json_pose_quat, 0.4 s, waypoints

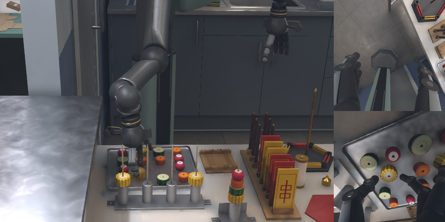R 336 -704 42, 12 6 -99, -45 89 0, 48, tips 0 -34 145, 23 102 129, 0 32 147, -23 102 129. L 481 -62 280, 0 0 -100, 0 -100 0, 126, tips 0 76 145, 23 -74 147, 0 -74 147, -23 -74 147. Base. Camera 1195 -1807 855, -52 75 -41, 82 57 2
{"right": {"position": [0.336, -0.704, 0.042], "rotation": [0.067, -0.229, 0.971, 0.016], "gripper": 0.048, "thumb": [0.000, -0.034, 0.145], "index": [0.023, 0.102, 0.129], "middle": [0.000, 0.032, 0.147], "ring": [-0.023, 0.102, 0.129]}, "left": {"position": [0.481, -0.062, 0.280], "rotation": [0.000, -1.000, 0.000, 0.001], "gripper": 0.126, "thumb": [0.000, 0.076, 0.145], "index": [0.023, -0.074, 0.147], "middle": [0.000, -0.074, 0.147], "ring": [-0.023, -0.074, 0.147]}, "base": [0.000, 0.000, 0.000]}

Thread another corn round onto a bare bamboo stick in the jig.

{"right": {"position": [0.335, -0.705, 0.029], "rotation": [0.068, -0.229, 0.971, 0.015], "gripper": 0.024, "thumb": [0.000, -0.029, 0.145], "middle": [0.000, 0.025, 0.147]}}
